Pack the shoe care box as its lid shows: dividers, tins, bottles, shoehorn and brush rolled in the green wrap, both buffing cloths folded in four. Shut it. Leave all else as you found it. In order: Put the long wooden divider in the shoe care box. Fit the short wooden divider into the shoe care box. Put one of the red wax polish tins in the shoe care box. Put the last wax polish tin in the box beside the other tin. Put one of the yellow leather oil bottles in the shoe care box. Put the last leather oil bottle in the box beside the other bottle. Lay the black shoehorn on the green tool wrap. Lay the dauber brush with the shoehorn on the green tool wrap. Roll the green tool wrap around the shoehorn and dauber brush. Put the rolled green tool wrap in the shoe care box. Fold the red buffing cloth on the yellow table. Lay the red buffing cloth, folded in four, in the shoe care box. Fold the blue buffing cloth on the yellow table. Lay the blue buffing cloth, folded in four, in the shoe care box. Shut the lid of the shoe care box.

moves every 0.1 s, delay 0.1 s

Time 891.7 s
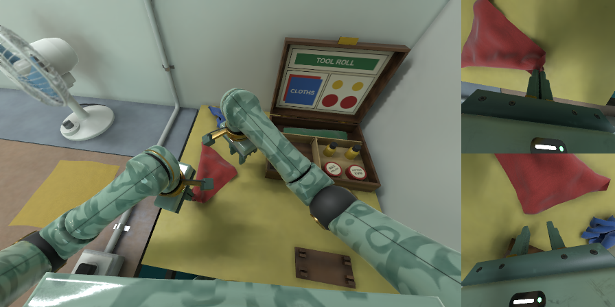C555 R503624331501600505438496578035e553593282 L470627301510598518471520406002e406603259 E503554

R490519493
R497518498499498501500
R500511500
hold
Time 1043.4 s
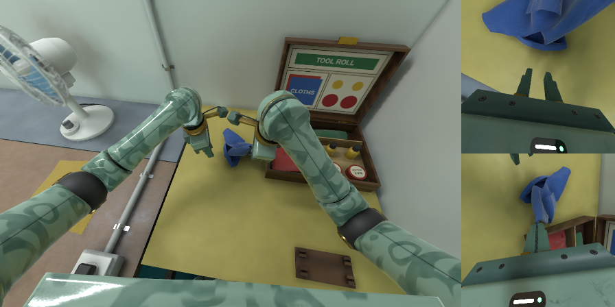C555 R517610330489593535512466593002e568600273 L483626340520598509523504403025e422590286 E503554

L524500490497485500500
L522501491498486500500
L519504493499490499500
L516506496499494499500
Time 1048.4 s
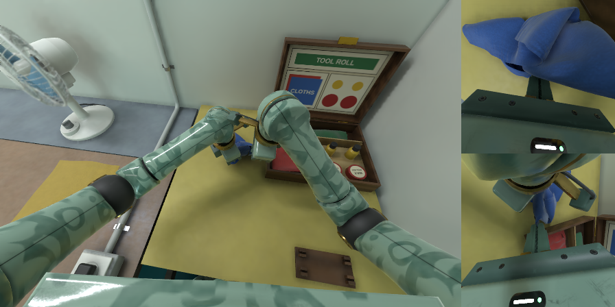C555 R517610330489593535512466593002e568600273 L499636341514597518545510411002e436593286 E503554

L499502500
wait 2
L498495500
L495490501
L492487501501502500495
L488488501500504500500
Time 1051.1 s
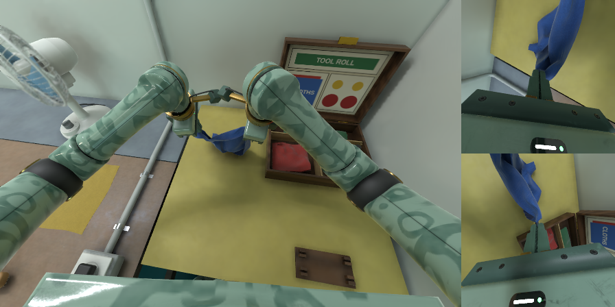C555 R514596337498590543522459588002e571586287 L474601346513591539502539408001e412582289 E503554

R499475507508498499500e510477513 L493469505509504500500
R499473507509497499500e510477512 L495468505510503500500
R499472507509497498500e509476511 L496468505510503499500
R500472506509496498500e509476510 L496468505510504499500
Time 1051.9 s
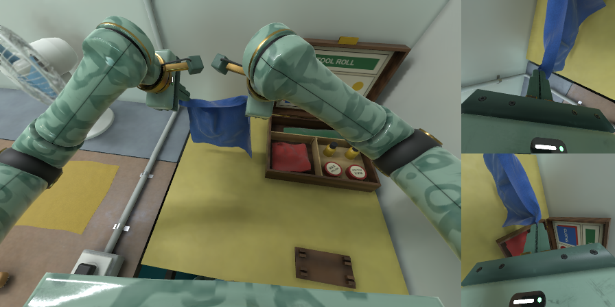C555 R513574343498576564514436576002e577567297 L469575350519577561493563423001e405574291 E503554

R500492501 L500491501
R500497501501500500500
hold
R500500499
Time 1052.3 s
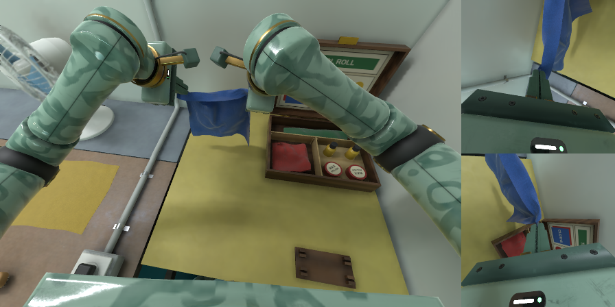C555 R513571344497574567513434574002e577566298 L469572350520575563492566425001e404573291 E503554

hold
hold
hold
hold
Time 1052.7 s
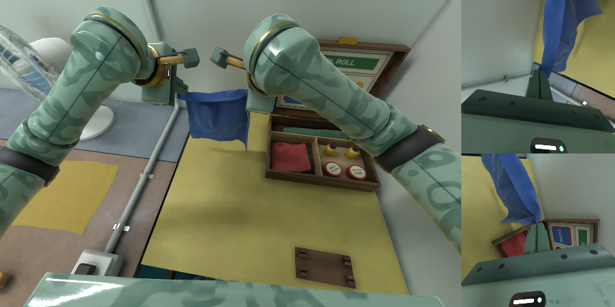C555 R513572344497574567513434574002e577566298 L469572350520575563492566425001e404573291 E503554

hold
hold
hold
hold
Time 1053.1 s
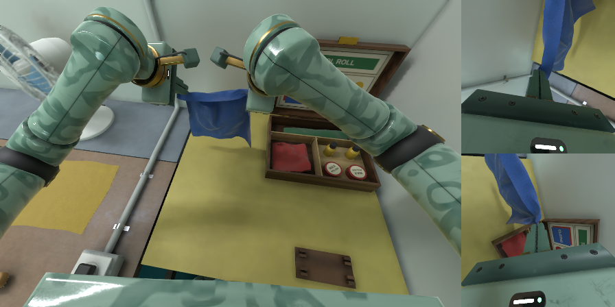C555 R513572344497574567513434574002e577566298 L469572350520575563492566425001e404573291 E503554

hold
hold
hold
hold
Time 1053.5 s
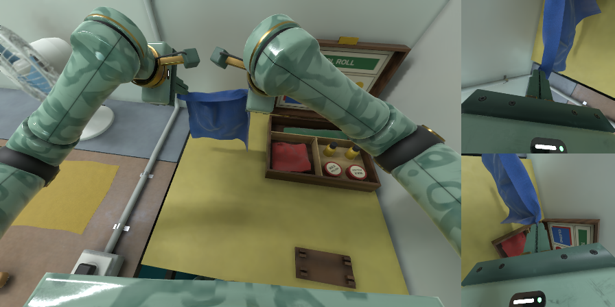C555 R513572344497574567513434574002e577566298 L469572350520575563492566425001e404573291 E503554

hold
hold
L499499500
R502499499 L498499500
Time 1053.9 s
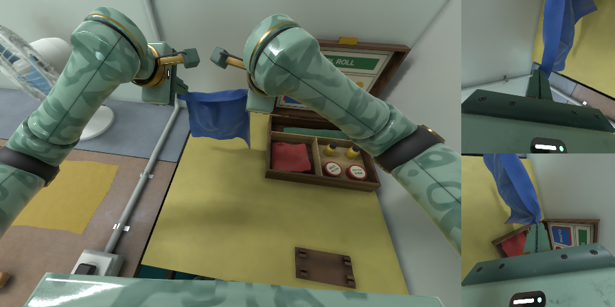C555 R513572344497574567513434574002e577566298 L469572350520575563492566425001e404573291 E503554

R504499499 L496499500
R505499499 L496500500
R504500499 L496500500
R504500499 L496500500
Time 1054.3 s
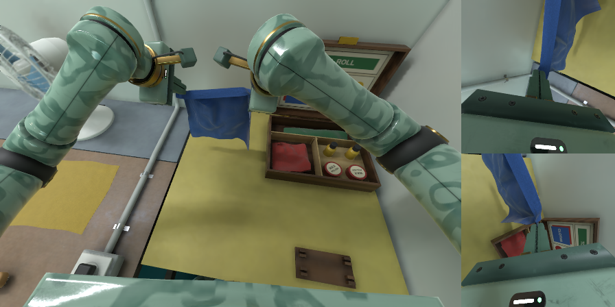C555 R515571344497574567513434574002e579566297 L468572351520575563492566425001e403573290 E503554

R504499499 L496499500
R504499499 L496499500
R503500499 L496500500
R502500499
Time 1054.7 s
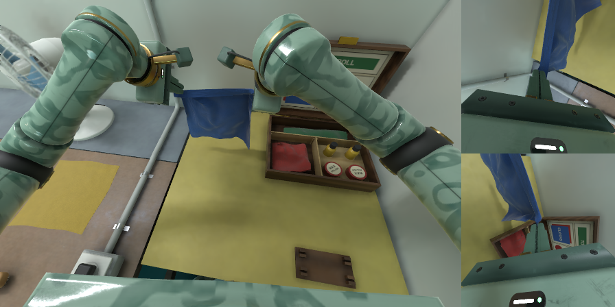C555 R516571344497574567513434574002e580566297 L466571351520575563492566425001e402573290 E503554

hold
hold
hold
hold
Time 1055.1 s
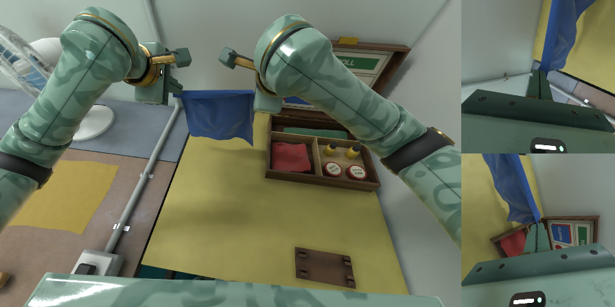C555 R517571344497574567513434574002e581566297 L466572351520575563492566425001e402573289 E503554

hold
hold
hold
hold
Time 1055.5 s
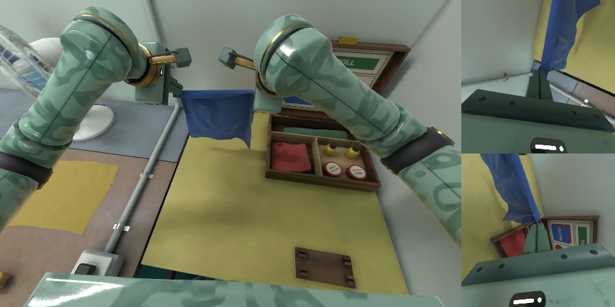C555 R517571344497574567513434574002e581566297 L466572351520575563492566425001e402573289 E503554

hold
hold
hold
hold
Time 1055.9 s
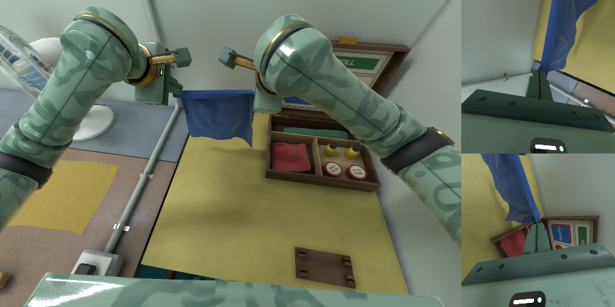C555 R517571344497574567513434574002e581566297 L466572351520575563492566425001e402573289 E503554

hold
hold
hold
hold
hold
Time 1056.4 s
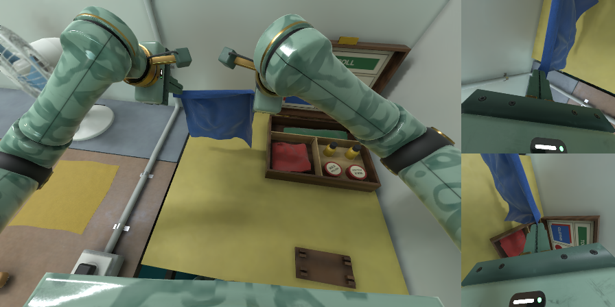C555 R517571344497574567513434574002e581566297 L466572351520575563492566425001e402573289 E503554

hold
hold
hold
R499500495 L499500494
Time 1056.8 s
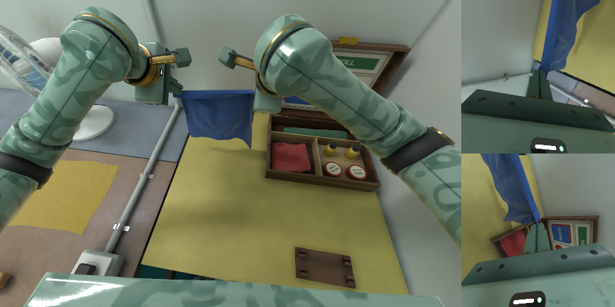C555 R517571344497574567513434574002e581566297 L466572351520575563492566425001e402573289 E503554

R498501489499500500500e505492501 L498500489
R497501484e508485503 L497501484499500501500e495500496
R497501481498500500500e507484504 L497501481498500501500e494499496
R497502480e506482504 L497502480
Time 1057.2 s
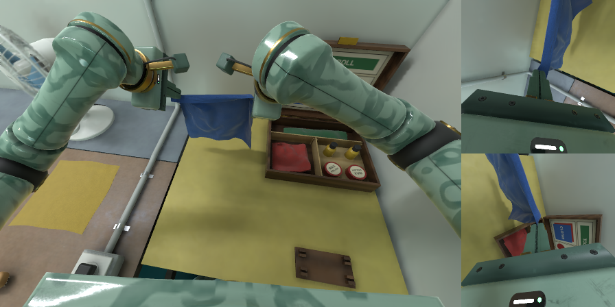C555 R516572339497575566513435574002e582563298 L465572346520575563492565425001e400573288 E503554

R496502480498499500500e506478504 L496502479498500501500
R496502479498499500500 L496502479
R497503479497500500500 L496502480498500501500
R497504480 L497504480
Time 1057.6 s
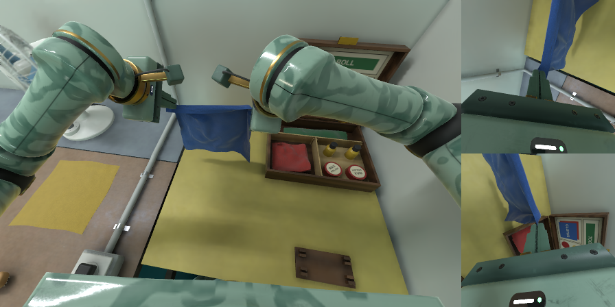C555 R515573330497576564512436576002e585555299 L463573337519577561491563423001e396572286 E503554

R496505481497500500500 L497505480498500501500
R496506481497500500500 L497506480497500501500
R497507481497500500500e499482503 L497507481497500501500
R498508481497500499500 L497508481497500501500
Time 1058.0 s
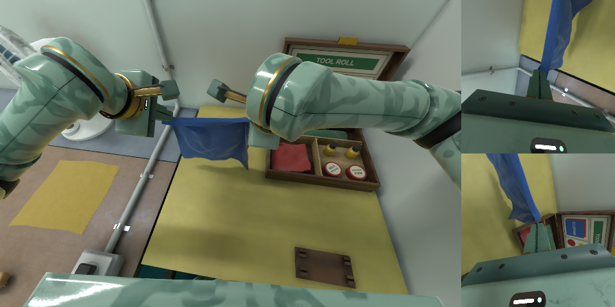C555 R513576322497579561512439578002e584551300 L462576329518579559491561421001e392570283 E503554

R498508481497500499500 L497508481497500501500
R498509484496500500500 L498509484497500501500
R498510490 L499510490497500501500e499505496
R499513498497500500500 L500513498497500501500
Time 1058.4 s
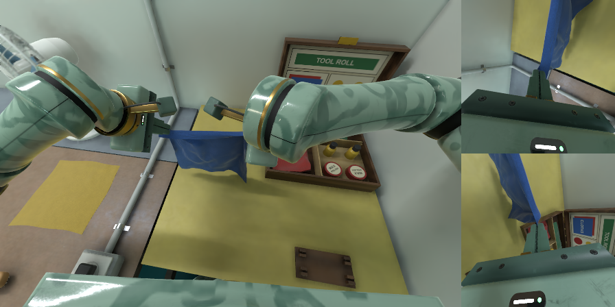C555 R513580316498581558512443581002e583545301 L461580322517581556490558419001e389569281 E503554

R501514504497500500500 L501514504497500501500
R502515509497500500500 L501516508497500501500
R502515511498499500500e504525494 L501516511498500501500
R502515512498500500500e503525493 L502515512498500500500
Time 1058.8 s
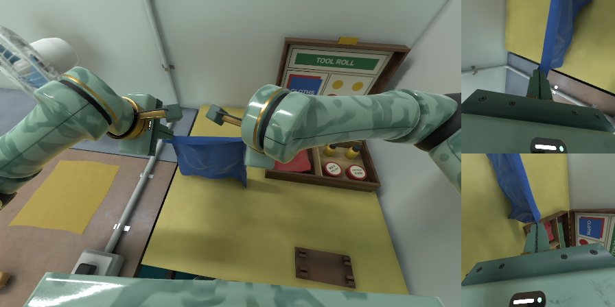C555 R513586318498584555512446583002e584551300 L461586324516584552489554416001e390573280 E503554

R502515512498500500500 L502514512498500500500
R502514513498500500500 L502513512498500501500
R503513513498500500500 L502513513
R503513514498500500500 L502513514499500501500
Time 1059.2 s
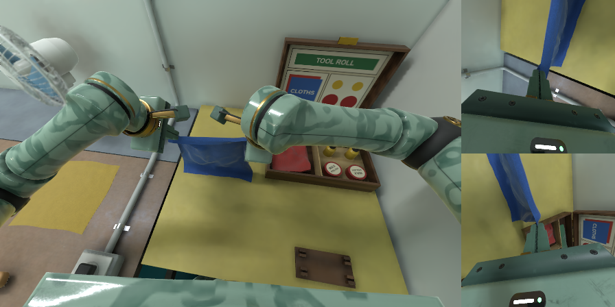C555 R513593323498586552512449585002e585561297 L462592330515586549489551415001e393578279 E503554

R502513514 L502513514498500500500
R502512514499500500500 L502513514498500500500
R502512514498500500500 L502512514499500501500e510510501
R502512514498500500500 L502512514499500501500
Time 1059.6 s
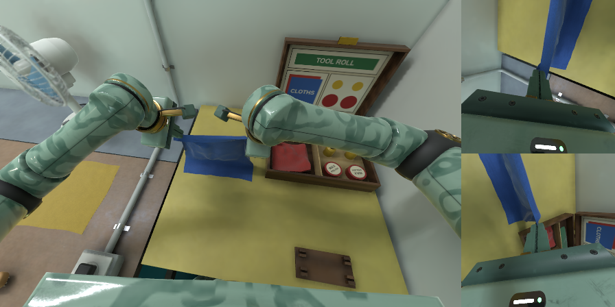C555 R514598330498587549512451587002e586566295 L463598336515587547489548413001e396581279 E503554

R502513514498500500500e499513495 L502512515499500501500
R502512515e497516493 L502512515499500501500
R503512515499500500500e497514494 L503512514498500500500
R503512515498500500500 L502511515
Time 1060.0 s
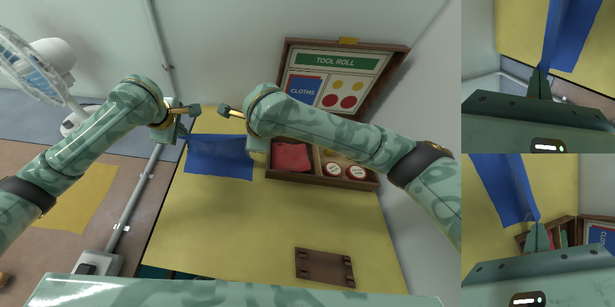C555 R515604336498588547512454588002e584571293 L464604343514589544488546412001e401584280 E503554

R503511515 L502510515499500500500
R502510515499500500500 L502511515499500501500
R502510515498500500500 L503511515499500501500
R502511515 L502511515499500501500
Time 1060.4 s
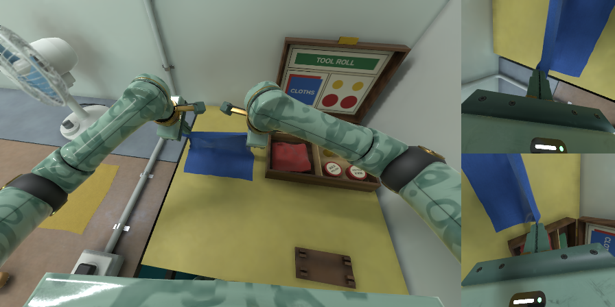C555 R516609343499590544512456589002e583574292 L465609349513590542488544411001e405585282 E503554

R503511515499500501500 L502510515498500501500
R503511515499500501500 L502510515
R503510515498500500500 L502510515499500500500
R502508512 L502508512
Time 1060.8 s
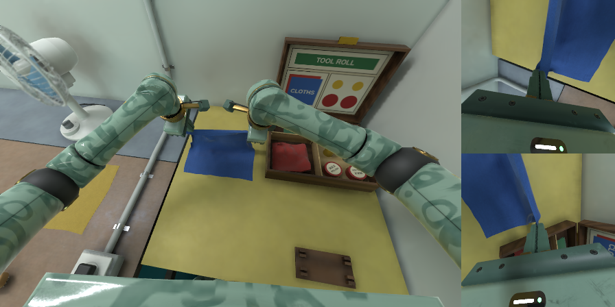C555 R517614349498591542512459590002e581575292 L466613356512591540487541410001e409585285 E503554

R501505508 L501506508
R501502503500500500500 L501503503500500500500
L500500500
hold
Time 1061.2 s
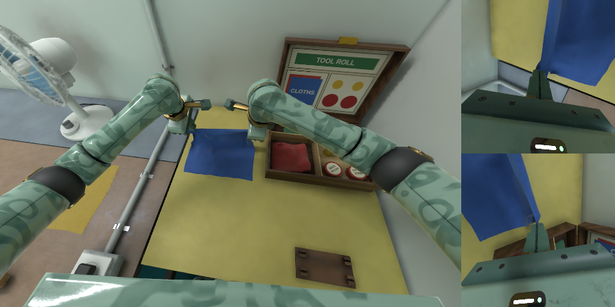C555 R517616353498591540512460591002e580575293 L466616359513591539487540409001e412585286 E503554

hold
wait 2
R500503498499500500500 L500502498499500501500
R499506495497500501500 L500506496497499501500
R499508492496500501500 L500508494495499501500
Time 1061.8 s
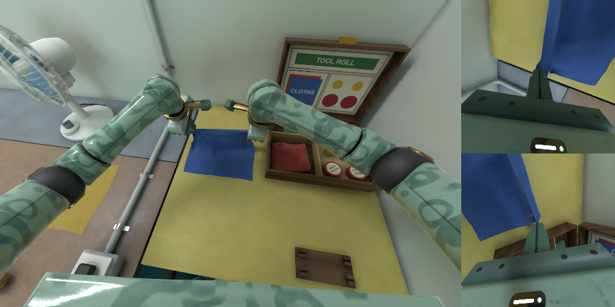C555 R517617352498592540512461591002e580575293 L466616359512592538487539409001e412585286 E503554

R500509490495500501500 L500509493494500501500
R499509489495500501500 L500508491495500501500
R499507488495500501500 L499507489495500501500
R498505486495500501500 L499506488495500500500
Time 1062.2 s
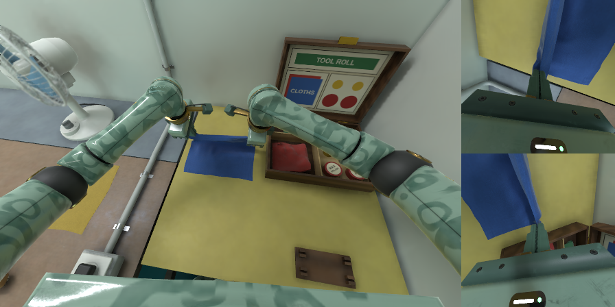C555 R517621348497594533512468594002e580577292 L466620356511595531487532406001e413586286 E503554

R498505485495499501500 L498505487495500500500
R498505486495499500500 L498505487495501501500
R498505486495500500500 L498505488496501501500
R497506487496500501500 L499505488496500501500
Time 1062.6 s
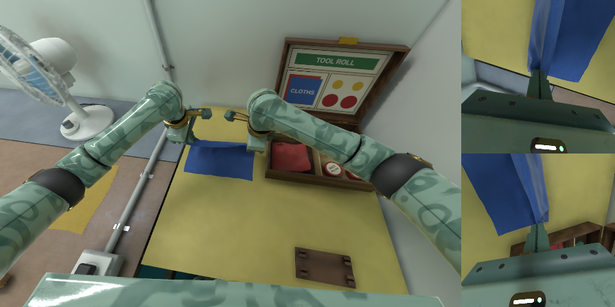C555 R516623342496596526512474596002e581578291 L465623351510597524486525404001e412586286 E503554

R498507487496500501500 L499506488496500500500
R498507487496500500500 L498506488496500500500
R498507487497500500500 L498507488496500501500
R498507488497500501500 L498507489496500501500
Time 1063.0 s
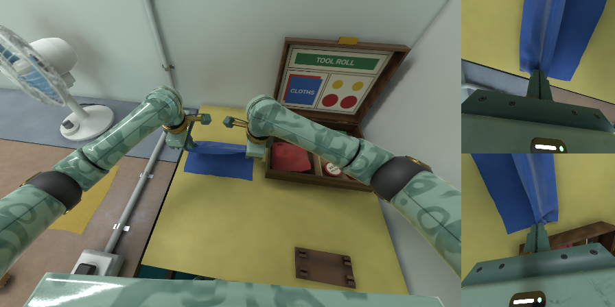C555 R516626337496598521512480597002e581579290 L465626346510598519487520403001e410587284 E503554

R499508488497500501500 L499507489497500501500
R499509489497500500500 L499508490497500500500e500506494
R498509490497500500500 L498509490497500500500
R498510490497500500500 L498509491497500501500
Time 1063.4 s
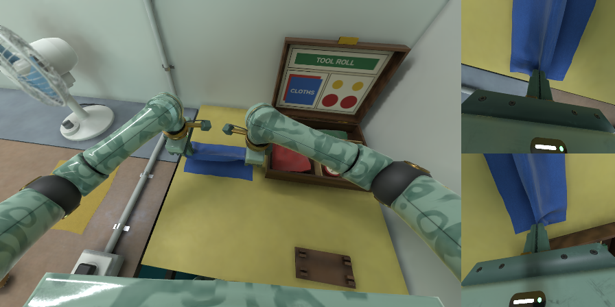C555 R515630332495598517512484598002e581581288 L464629341509599514486515402001e410588282 E503554

R499510491497499500500 L499509492
R500508493 L500507493498500500500
R499506495499500500500 L499505495
hold
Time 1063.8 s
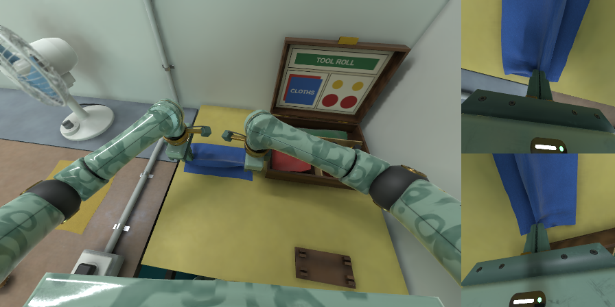C555 R515634329495599513511487599002e581583287 L464633338508599511486512402001e410590281 E503554

L500501499
hold
hold
R501500497 L500499498
R501500495 L499500497
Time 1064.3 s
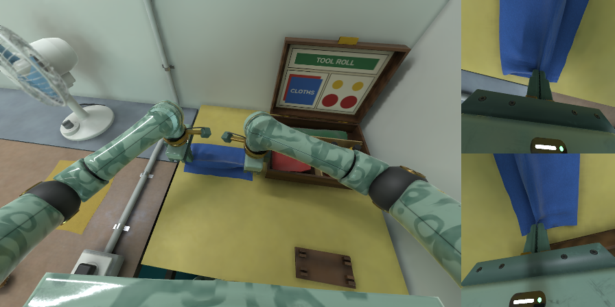C555 R514634328495599513512488599002e581583287 L464633338508599511486512402001e409590280 E503554

R500500493 L499501497
R500500494 L499501497
R501500496
hold
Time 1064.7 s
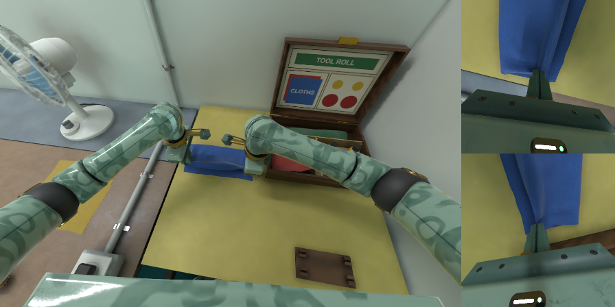C555 R515634326495599513512488599002e582584286 L463634337509599511486512402001e409590279 E503554

hold
hold
R500499498500500500507 L500499499500500501510
R500499497500500500515 L499499497500500501516
R500500496 L499499496
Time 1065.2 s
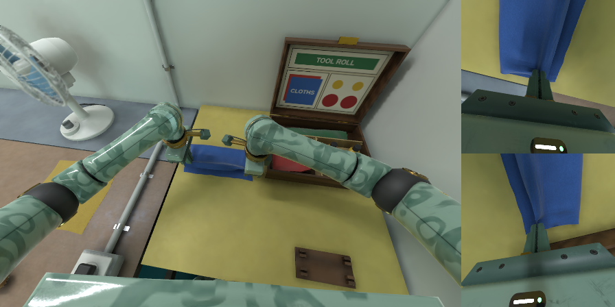C555 R515634326495599513512488599008e582584286 L463634337508599511486512402011e409590279 E503554

R499500496500500500509 L499500496500500500509
R499500496 L499500497
R500499496 L499499497
R500495497 L499495497
